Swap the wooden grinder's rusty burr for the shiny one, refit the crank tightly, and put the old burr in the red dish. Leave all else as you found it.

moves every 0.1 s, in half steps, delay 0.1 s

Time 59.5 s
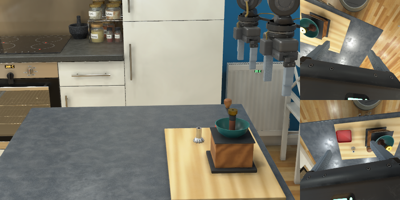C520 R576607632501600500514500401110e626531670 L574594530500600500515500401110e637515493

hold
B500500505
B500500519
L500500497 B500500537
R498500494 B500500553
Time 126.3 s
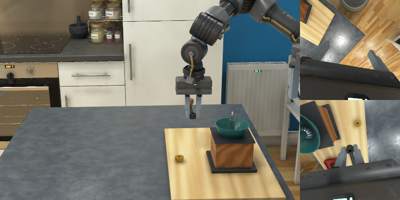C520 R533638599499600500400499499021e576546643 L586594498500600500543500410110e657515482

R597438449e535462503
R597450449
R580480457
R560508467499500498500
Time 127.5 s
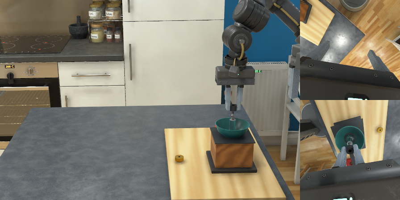C520 R558630586500600500400500499021e581540642 L586594498500600500543500410110e657515482

R502502499
R502504499
R502506499
R500508500
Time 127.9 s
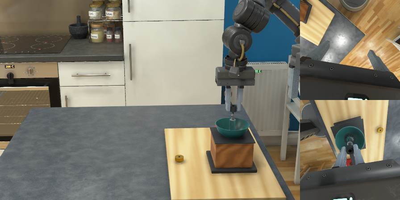C520 R558630586500600500400500499021e581540642 L586594498500600500543500410110e657515482

R500510500
R500510500
R500510500
R500510500
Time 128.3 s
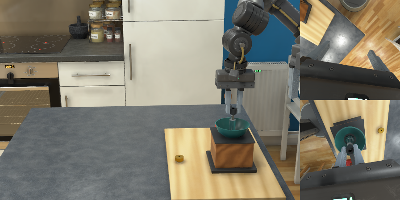C520 R558633586500600500400500499021e580541642 L586594498500600500543500410110e657515482

R502510499
R502508499
R502510499
R502510499
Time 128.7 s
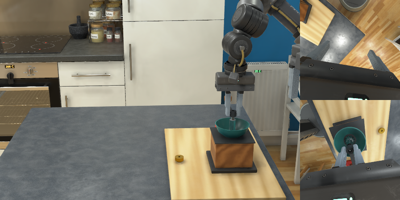C520 R558635586500600500400500499021e579541641 L586594498500600500543500410110e657515482

R502510499
R502510499
R502510499
R502506499
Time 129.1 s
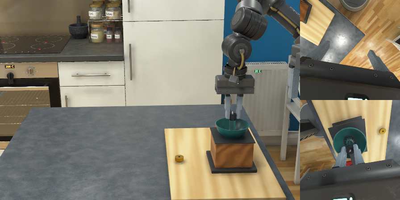C520 R558637586500600500400500499021e577543641 L586594498500600500543500410110e657515482

hold
R502502499
hold
hold
R500500500
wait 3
R502500499500500500516
hold
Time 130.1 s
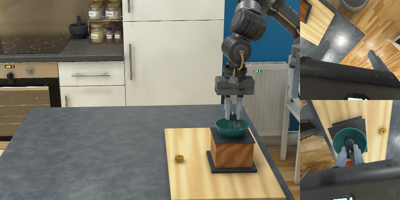C520 R558638586500600500400500499021e577543641 L586594498500600500543500410110e657515482

hold
hold
hold
hold
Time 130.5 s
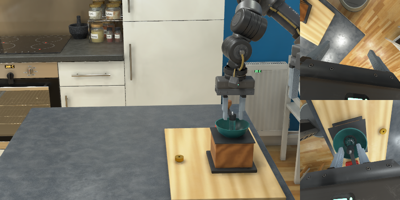C520 R558638586500600500400500499037e577543641 L586594498500600500543500410110e657515482

R500492500
R500474500
R491452502500496500513
R472432503500486500500
R444436505500478500500
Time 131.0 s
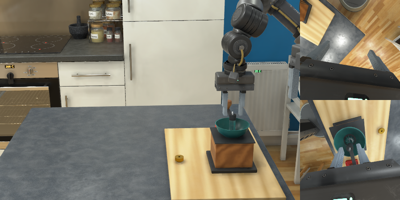C520 R558633586500600500400500498038e580540641 L586594498500600500543500410110e657515482

R410470508500472500500
R387512510503470500500e456528468
R383544511503472500500e441546465
R393568511500474500500
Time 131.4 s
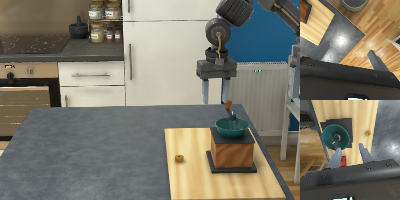C520 R542625588500600500402500480050e578540637 L587594498500600500543500410110e657515482

R410586510501474502500
R430598507501474502500
R451610505500474503500
R470610503500476503500
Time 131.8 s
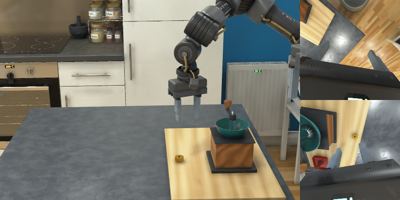C520 R521644590501600500409501459050e564553628 L586594498500600500543500410110e657515482

R484596502500480503500e468556494
R493572500500486500500e476546498
R497546500500492500500e484530499
R499524498498496501500e493514498
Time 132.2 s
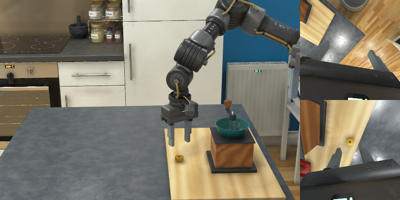C520 R517663590501600500415501448050e559562626 L586594498500600500543500410110e657515482

R502510499e498504501
Re500500500
hold
hold
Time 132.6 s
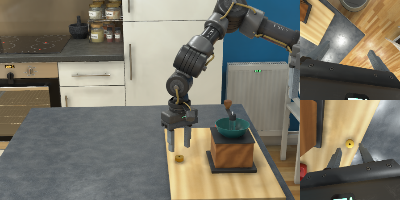C520 R517665590500600500415500447050e559563626 L586594497500600500543500410110e657515482

R502514499500500500492
R502530499
R502540499
R500540500
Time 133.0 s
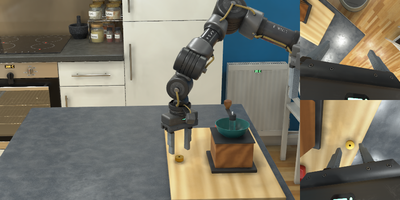C520 R518669590500600500415500447042e557565626 L586594498500600500543500410110e657515482

R500534500
R500522500501500502500
R502510499
hold
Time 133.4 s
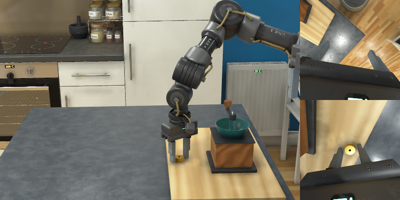C520 R517675590500600500415500447042e556568625 L586594498500600500543500410110e657515482

hold
R500500500500500500460
R500500500500500500460
R500500500500500500460
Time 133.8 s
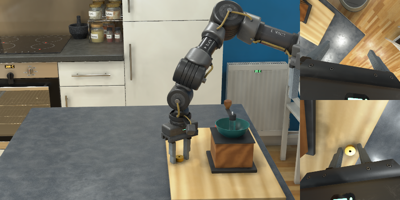C520 R518675590500600500415500447035e556568625 L586594498500600500543500410110e657515482

R500498500500500500472
hold
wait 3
R502476499500498500500e506490508
R504448499500492500500
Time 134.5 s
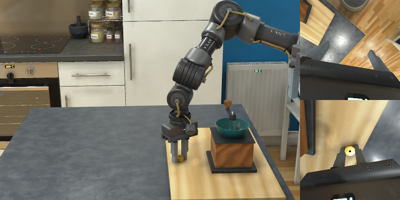C520 R518675590500600500415500447026e556568625 L586594498500600500543500410110e657515482

R514414499500480500500
R526392498500468500500
R545378496500460500500
R562380493502458499500e555422526
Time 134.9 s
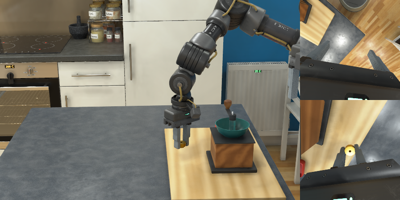C520 R521656590499600500425499433026e564554629 L586594498500600500543500410110e657515482

R582388493502456499500
R594404492502458499500e556444538
R607416489502456499500e555458543
R613428490500456497500e552464539
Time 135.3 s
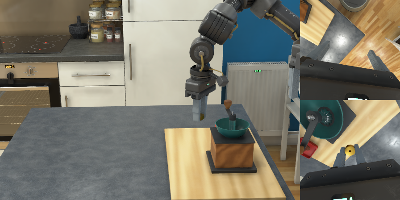C520 R538634588499600500449499414026e576541637 L586594498500600500543500410110e657515482

R603460490500456497500e542474529
R584492492502462499500e524486519
R549516495500476497500
R518520497
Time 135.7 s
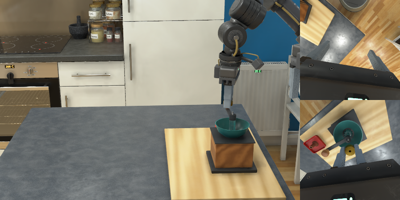C520 R558627586499600500475500403026e582538641 L587594498500600500543500410110e657515482

R502516499499498498500
hold
hold
hold
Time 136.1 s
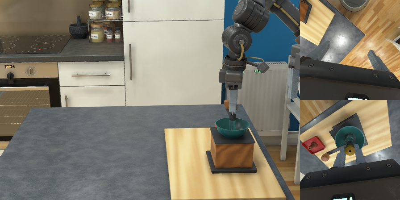C520 R558630586500600500478500403026e581539642 L586594498500600500543500410110e657515482

hold
hold
R500502500
R502502499
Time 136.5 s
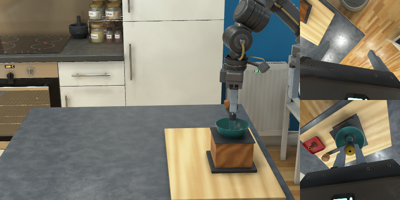C520 R558630586500600500477500403026e581539642 L586594498500600500543500410110e657515482

R502504499
R502506499
R502508499
R500510500
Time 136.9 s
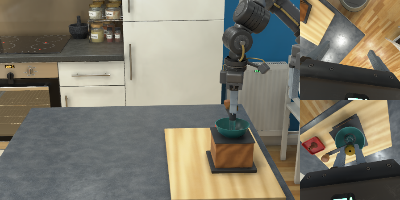C520 R559631586500600500477500403026e581539641 L586594498500600500543500410110e657515482

R500500500
hold
hold
hold
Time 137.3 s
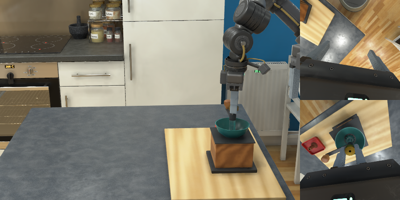C520 R559631586500600500477500403026e581539641 L586594498500600500543500410110e657516482

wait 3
R498498501
hold
R498504501
R500508500
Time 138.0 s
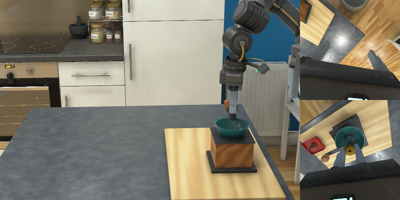C520 R558631586500600500477500403026e581540641 L586594498500600500543500410110e657515482

R500510500
R500510500
hold
R500500500
